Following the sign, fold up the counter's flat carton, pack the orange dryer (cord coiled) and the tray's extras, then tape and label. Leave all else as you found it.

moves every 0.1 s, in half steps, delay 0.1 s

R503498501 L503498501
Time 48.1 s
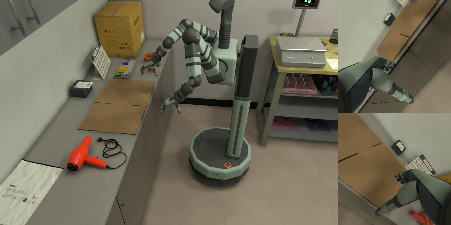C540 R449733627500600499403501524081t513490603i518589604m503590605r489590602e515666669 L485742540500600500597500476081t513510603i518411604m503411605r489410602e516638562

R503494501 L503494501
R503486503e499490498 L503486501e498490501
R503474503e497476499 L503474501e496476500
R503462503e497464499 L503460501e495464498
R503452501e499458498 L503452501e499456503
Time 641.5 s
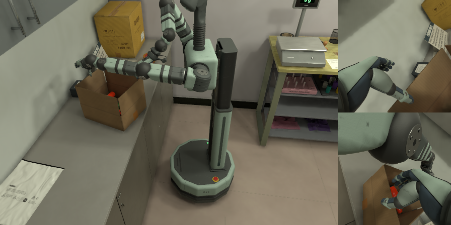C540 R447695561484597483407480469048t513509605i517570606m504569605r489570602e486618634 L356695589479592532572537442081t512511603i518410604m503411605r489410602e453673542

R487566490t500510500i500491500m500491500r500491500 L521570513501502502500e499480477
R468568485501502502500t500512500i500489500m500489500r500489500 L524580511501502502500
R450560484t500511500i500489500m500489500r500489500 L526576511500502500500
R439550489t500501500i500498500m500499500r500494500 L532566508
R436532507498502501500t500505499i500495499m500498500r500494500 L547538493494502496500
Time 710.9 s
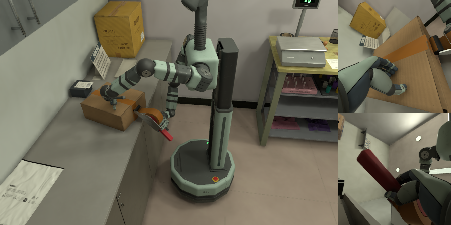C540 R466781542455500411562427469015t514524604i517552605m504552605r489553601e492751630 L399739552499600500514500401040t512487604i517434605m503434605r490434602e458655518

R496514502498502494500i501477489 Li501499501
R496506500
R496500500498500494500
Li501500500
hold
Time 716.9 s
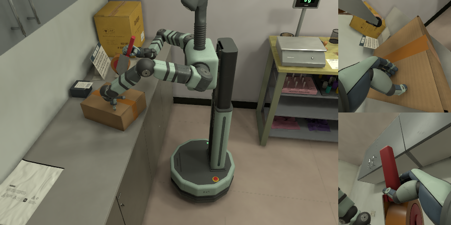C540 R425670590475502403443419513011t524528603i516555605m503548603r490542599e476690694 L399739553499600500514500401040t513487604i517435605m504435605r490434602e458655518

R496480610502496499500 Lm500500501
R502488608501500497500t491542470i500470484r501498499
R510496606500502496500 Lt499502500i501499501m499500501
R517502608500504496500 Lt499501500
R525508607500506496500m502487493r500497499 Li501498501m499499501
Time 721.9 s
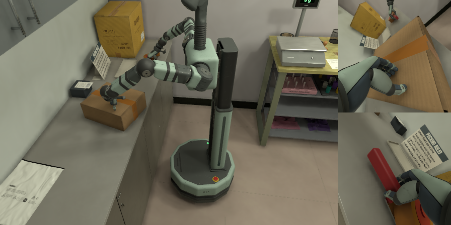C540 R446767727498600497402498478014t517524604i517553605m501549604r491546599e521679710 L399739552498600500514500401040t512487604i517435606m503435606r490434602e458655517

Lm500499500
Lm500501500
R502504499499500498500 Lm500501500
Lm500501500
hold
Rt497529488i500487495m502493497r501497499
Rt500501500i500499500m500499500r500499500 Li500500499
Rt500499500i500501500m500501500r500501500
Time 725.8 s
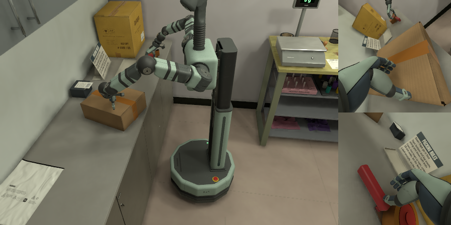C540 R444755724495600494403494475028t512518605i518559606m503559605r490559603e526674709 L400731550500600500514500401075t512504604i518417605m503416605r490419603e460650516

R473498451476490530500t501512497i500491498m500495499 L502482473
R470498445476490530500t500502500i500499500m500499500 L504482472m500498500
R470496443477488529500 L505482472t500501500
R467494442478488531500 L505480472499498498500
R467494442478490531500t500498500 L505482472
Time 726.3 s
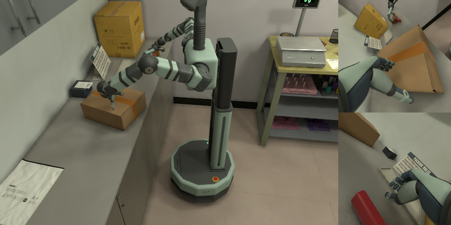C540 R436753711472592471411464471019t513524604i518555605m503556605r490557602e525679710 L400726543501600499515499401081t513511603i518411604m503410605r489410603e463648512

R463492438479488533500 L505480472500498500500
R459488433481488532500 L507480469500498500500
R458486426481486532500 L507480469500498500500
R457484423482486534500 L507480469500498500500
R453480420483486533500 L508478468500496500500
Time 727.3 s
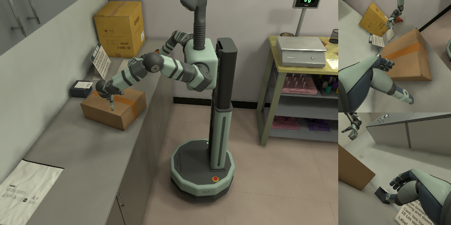C540 R411744671443552436454416472022t513522604i518556606m503556605r490557602e500701704 L403715528500600498520498402081t513511603i518411604m503410605r489410603e470641504

R446462408501486523500 L510478468498496501500
R449460409504486520500 L512478467498496501500
R449458409506486519500 L512474467499496503500
R450458408508486518500 L512474467
R453458409511488517500e447496466 L511474465498496501500
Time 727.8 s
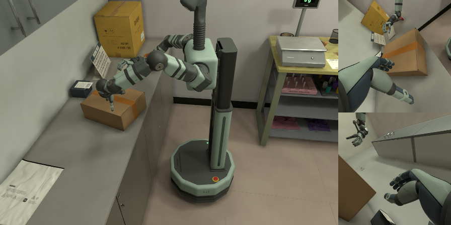C540 R397734647443541429475409467022t513522604i518556606m503556605r490557602e485705696 L405710520499600497524497403081t513511603i518411604m503410605r489410603e474637501

R452454407513488514500e449492465 L509474464
R453452409513488514500e444486459 L509474464498496501500
R453454409513488514500 L509474464
R455454408515488515500 L510472461497498499500
R457452408517488515500 L509470459497498499500
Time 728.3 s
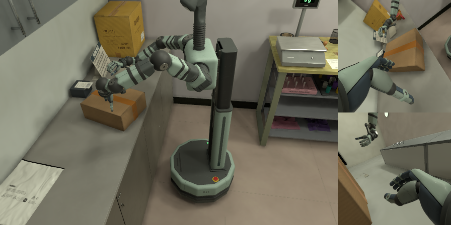C540 R384723623445541427493411456022t513522604i518556606m503556605r490557602e471702686 L407703511499600495527496404081t513511603i518411604m503410605r489410603e479635497

R457450408518490512500 L509468459497498499500
R457450408518490512500 L508468458497498499500
R459450407519490514500 L508468458497498499500
R459452407521490513500 L507468456497498499500
R460452406521492513500 L507466454499498498500
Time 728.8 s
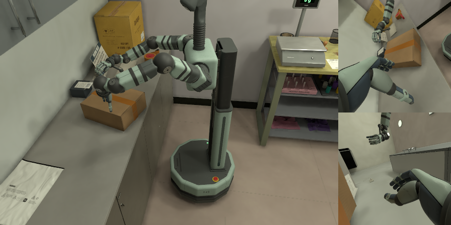C540 R372711599448546428508419442022t513522604i518556606m503556605r490557602e457693670 L409695500500600493529493404081t513511603i518411604m503410605r489410603e482636492

R461452408521492513500 L507466454498498496500
R467458421518492512500 L505470461
R476466438515494509500 L505476470497498499500
R489480470 L505486485
R500492494
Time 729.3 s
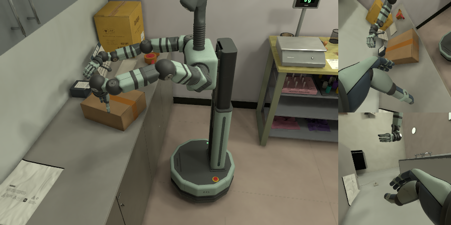C540 R362701577448552432521431431022t513522604i518556606m503556605r490557602e448688643 L410688488502600492530492405081t513511603i518411604m503410605r489410603e483640487

R505498507
hold
hold
hold
hold
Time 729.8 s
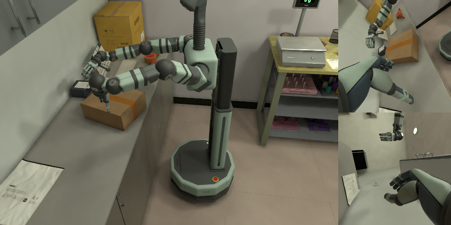C540 R361700576448552433521432430022t513522604i518556606m503556605r490557602e448688640 L410687488502600491530491405081t513511603i518411604m503410605r489410603e483640487

hold
hold
hold
B503501496
B511503483
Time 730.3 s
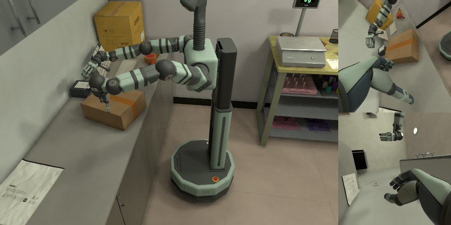C540 R361700576448552433521432430022t513522604i518556606m503556605r490557602e448688640 L410687488502600491530491405081t513511603i518411604m503410605r489410603e483640487

B523505465
L495504504 B534507448
B541509439
B542509436
B539508441
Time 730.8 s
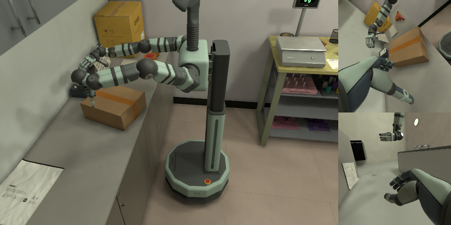C540 R349700597439552441512432428022t513522604i518556606m503556605r490557602e444689648 L386688503501600491517491402081t513511603i518411604m503410605r489410603e457641492

R516490502501500502500 B532507451
B521505467
R516492497 B509502485
L510496498500500500500
hold
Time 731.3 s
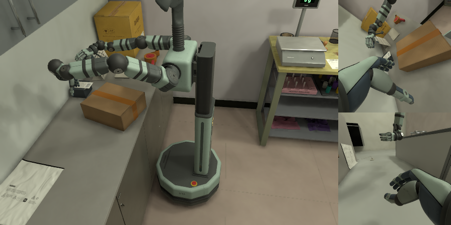C540 R338700623431553450501432427022t513522604i518556606m503556605r490557602e441687661 L361687525500600491502491400081t513511603i518411604m503410605r489410603e431639503

hold
hold
hold
hold
hold
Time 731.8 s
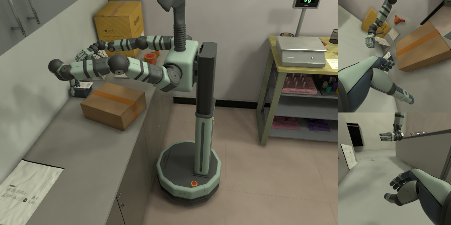C540 R339700622431553451501432427022t513522604i518556606m503556605r490557602e441688660 L361687524500600491502491400081t513511603i518411604m503410605r489410603e431640503

hold
hold
hold
R507502501 L503502503
R506512500e497518493 L503512503e494518502
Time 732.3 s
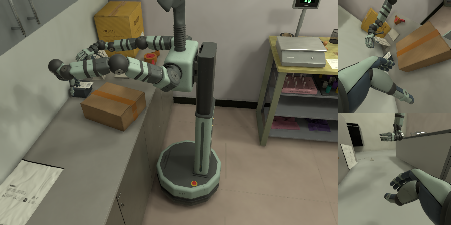C540 R339700622431552451501432427022t513522604i518556606m503556605r490557602e441688660 L362687524500600491502491400081t513511603i518411604m503410605r489410603e431640503

R507524501e497532493 L505524502e494534502
R506538500e497546493 L504538500e494548500
R505548502e499552492 L503550501e494552502
R506556500e498556490 L503556503e494552502
R506550500e498552490 L505548502e494550502
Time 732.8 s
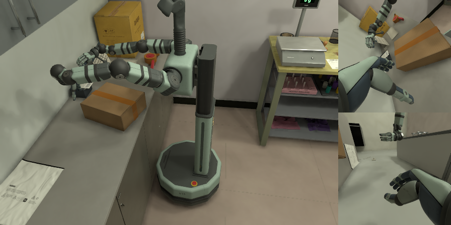C540 R339708622431552451501432427022t513522604i518556606m503556605r490557602e441696660 L362695524500600491502491400081t513511603i518411604m503410605r489410603e431648503

R507542501e497548493 L505542502e494550502
R507540501e498548494 L505542502e494550502
R507542501e498548494 L505542502e494550502
R507544501e498548494 L503544501e494550500
R507540501e498546494 L503540501e494550500
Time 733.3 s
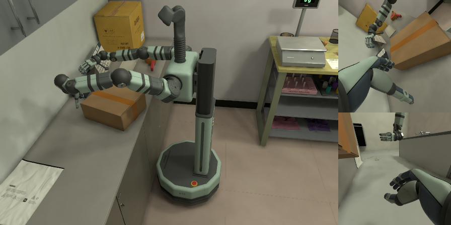C540 R339721622431552450501432427022t513522604i518556606m503556605r490557602e441708659 L362708524500600491502491400081t513511603i518411604m503410605r489410603e431659503

R506540500e498546494 L503540503e494550502
R506540500e498548494 L505542502e494550502
R506540500e498546494 L505540502e496550502
R507532501e498542496 L503532501e496550500
R507516501e498528496 L503516501e496536500
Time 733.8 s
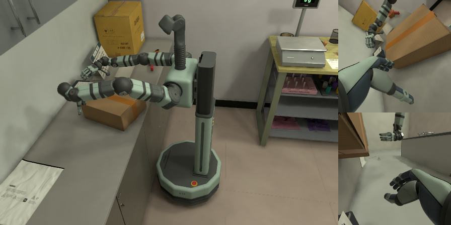C540 R339732622431553451501432427022t513522604i518556606m503556605r490557602e441720659 L362719524500600491502491400081t513511603i518411604m503410605r489410603e431671503

Re498512496
L505498502
hold
hold
hold
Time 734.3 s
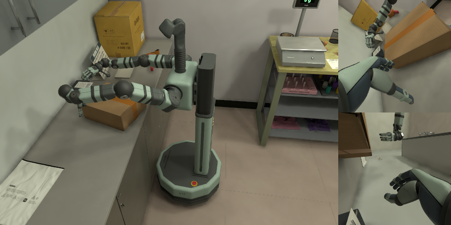C540 R339734622431552451501432427022t513522604i518556606m503556605r490557602e441723660 L362722524500600491502491400081t513511603i518411604m503410605r489410603e431675503

R520496502498506496500
R542496508494514490500
R562494517485520485500e553430595
R567492515479522481500e555432574
R563492510476522480500
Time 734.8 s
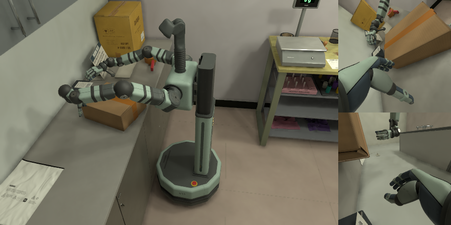C540 R349733625430555455485427434022t513522604i518556606m503556605r490557602e451709678 L362721525500600491502491400081t513511603i518411604m503410605r489410603e431674503

R554492505477522481500
R545492505475522482500
R539492505474520485500
R529494507472518486500
R521498509472518486500
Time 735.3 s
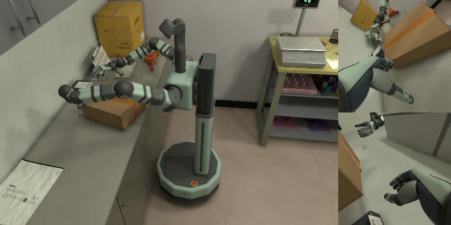C540 R359731627430556456464419454022t513522604i518556606m503556605r490557602e460704687 L362722524500600491502491400081t513511603i518411604m503410605r489410603e431675503

R512504508470518486500
R506510508469516487500
R497518514469516487500
R492522516469516489500
R484530518468514490500
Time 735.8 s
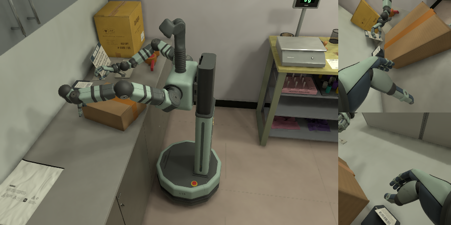C540 R361734629430552452448416484022t513522604i518556606m503556605r490557602e463708691 L362722524500600491502491400081t513511603i518411604m503410605r489410603e431675503

R478538520468514490500
R475538519472512490500
R479530517480508493500
R489518509488504497500
R498504505496502500500
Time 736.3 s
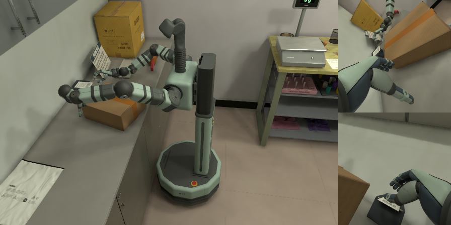C540 R355743634429546447441420509022t513522604i518556606m503556605r490557602e460717689 L362722524500600491502491400081t513511603i518411604m503410605r489410603e431675503

R503498501
hold
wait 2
R503498503
R505496502
R505496502
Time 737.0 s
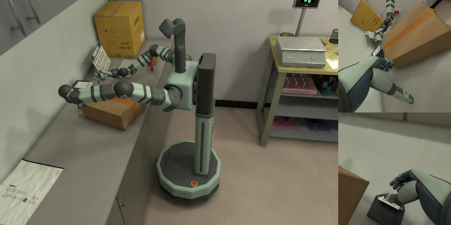C540 R355743634429546447441420510022t513522604i518556606m503556605r490557602e459718689 L362722524500600491502491400081t513511603i518411604m503410605r489410603e431675503

hold
hold
R494514502t500499500i500501500m500501500r500501500
R486530504t500497500i500503500m500503500r500503500
R478544505
R472548505
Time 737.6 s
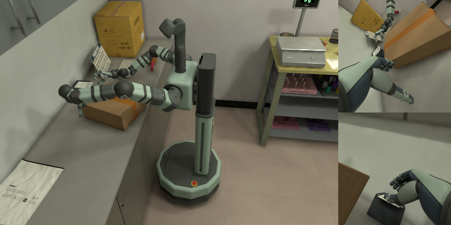C540 R353746634429546447441420510024t513521604i518557606m503557605r490558602e458720687 L362722524500600491502491400081t513511603i518411604m503410605r489410603e431675503

R470536506
R470520506
R468504507
R468502507
R473500507
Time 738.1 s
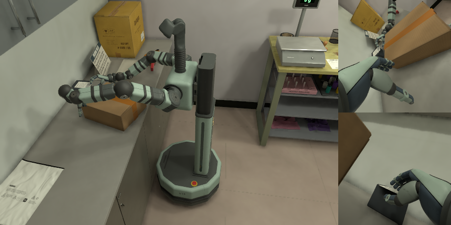C540 R345754636429546447441420510028t512519604i518559606m503559605r490560602e452727680 L362722524500600491502491400081t513511603i518411604m503410605r489410603e431675503

R480500504
R491498504
hold
hold
hold
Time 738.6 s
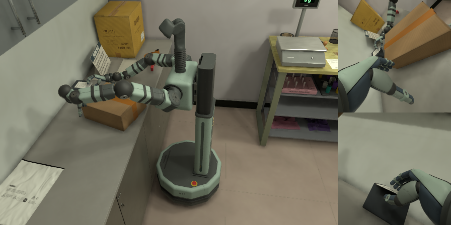C540 R340754637429546447441420510028t512519604i518559606m503559605r490560602e450729676 L362722524500600491502491400081t513511603i518411604m503410605r489410603e431675503

Rt500504500i500496500m500497500r500497500
Rt500506500i500494500m500495500r500496500
Ri500494500m500495500r500496500
Rt500505500i500494500m500495500r500496500
Rt500504500i500494500m500495500r500496500
Rt500504500i500494500m500495500r500496500
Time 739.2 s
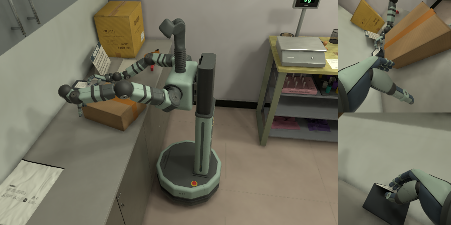C540 R340754637429546447441420510015t513526605i518552606m503553605r490555602e450729676 L362722524500600491502491400081t513511603i518411604m503410605r489410603e431675503

Rt500504500i500493500m500495500r500501500
Rt500504500i500493500m500495500
Rt500505500i500494500m500499500
R502500499t500506500
Rt500506500
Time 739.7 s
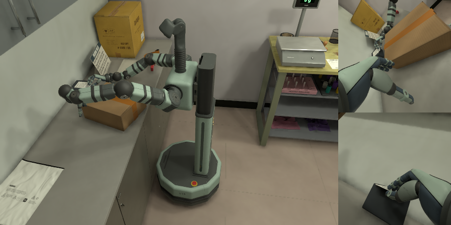C540 R340754637429546447441420510005t513529605i518543606m503551606r490556602e450729676 L362722524500600491502491400081t513511603i518411604m503410605r489410603e431675503

Rt500504498i500497499m500496498
Rt501509496i500495498m500494498
Rt501513495i499493497m501493497r500499500
hold
hold
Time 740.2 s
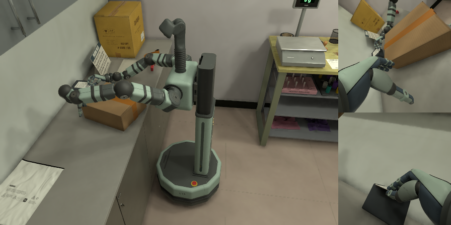C540 R340753637429545447441420510001t512531605i518540605m503549606r490555602e450729676 L362722524500600491502491400081t513511603i518411604m503410605r489410603e431675503

R503500501t501506498i500498499m500498499
Rt501499500i501500500m499501500r500501500
Ri501501500
R503498501t501499500i500502501m499502501r500502500
R500498500t500499500m500502500r500502500
R498496501t500499500i500503501m500503500r500502500
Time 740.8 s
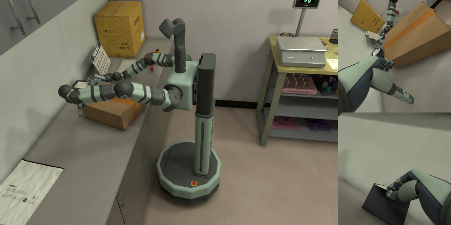C540 R340754637429546447441420510003t512529605i518540605m503550605r490556602e450729676 L362722524500600491502491400081t513511603i518411604m503410605r489410603e431675503

R498496501t500495500i500506501m500505500r500505500
R496496502t500492500i500513501m500505500r500506500
R496498502t500492499i500513500m500503500
R498500501i500511500m501500500r500501500
Rt499495500i500504499m500498500r500499500
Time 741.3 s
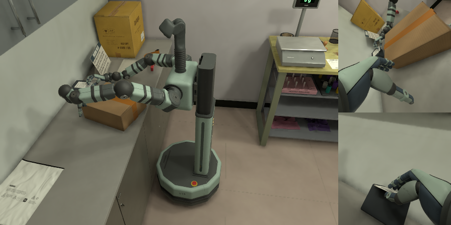C540 R339753637429546447441420510018t514523604i518552606m503556606r490563602e449729675 L362722524500600491502491400081t513511603i518411604m503410605r489410603e431675503

Rt499500501r500497500
Rt500504501r500497500
Rt500505500r500497500
Rr500497500
Rr500497500
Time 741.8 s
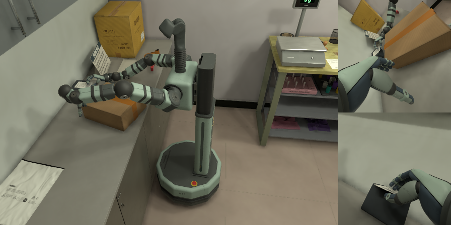C540 R338753637429546447441420510018t513523605i518554605m503554606r490559602e449729675 L362722524500600491502491400081t513511603i518411604m503410605r489410603e431675503

Rt500503500i500496500m500496500
R503498501t500504500i500495500m500494500r500495500
Rt500504500i500495500
Rt500504500i500495500m500494500r500495500
Rt500504500i500495500m500498500r500495500
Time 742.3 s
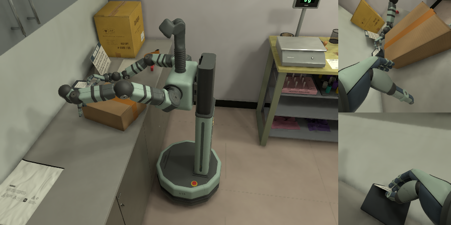C540 R338753637429546447441420510009t513528604i518549605m503549606r490553602e449729675 L362722524500600491502491400081t513511603i518411604m503410605r489410603e431675503

Rt500504500i500494500m500499499r500495500
Rt500501500m501497499r500495500
Rt500504498i500498498m501496498r500499500
Rt500508497i499497498m501495499r500497499
Rt501511496i499497498m500495498r500497499
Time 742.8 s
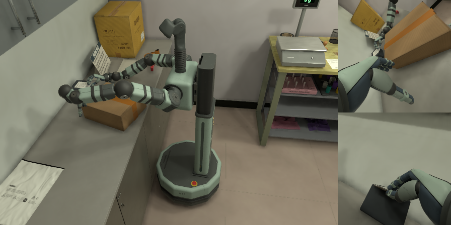C540 R338753637429545447441420510001t513531604i518542605m504547606r489550603e449729675 L362722524500600491502491400081t513511603i518411604m503410605r489410603e431675503

Rt500509497
Ri500496498m500494497
Rr501497499
hold
hold
R504498500i500497499
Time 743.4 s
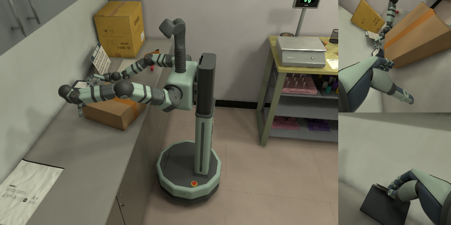C540 R338753637429545447442419510000t513533604i517542604m503547606r490549603e449729675 L362722524500600491502491400081t513511603i518411604m503410605r489410603e431675503

R506492500e505502507
R508484499e506498510
R513474499e505482511
R523442499e513456525
R530414498t502504498m500497499e519444535
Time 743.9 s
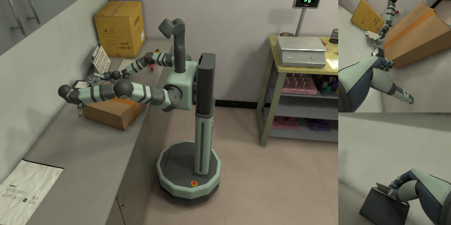C540 R339749637429546447441420510000t512534603i518543604m504544605r490547602e450727677 L361722524500600491502491400081t513511603i518411604m503410605r489410603e431675503

R532398498t502503499m500499500
R531400491
R535410479500502500500
R538426462500504500500
R545452438501508502500
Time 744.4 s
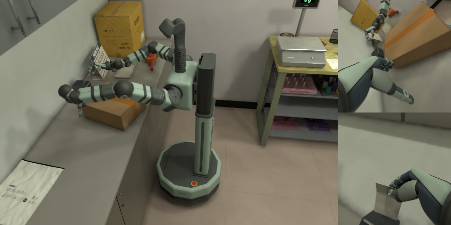C540 R347725633428546447441420510000t513533603i518543604m504544605r490547602e457710686 L362722525500600491502491400081t513511603i518411604m503410605r489410603e431675503

R549472416502512504500
R550486403502516504500
R551488400502516504500e474494470
R553490400502514504500e467500462
R553492400502514504500
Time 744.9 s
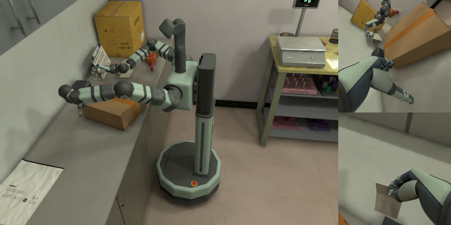C540 R360719611421544457445418516000t513533603i518543604m504544605r490547602e456704683 L362722524500600491502491400081t513511603i518411604m503410605r489410603e431675503

R551490400500516504500
R551492400500516504500
R552490402502516504500
R552490402502516504500
R552490402502516504500
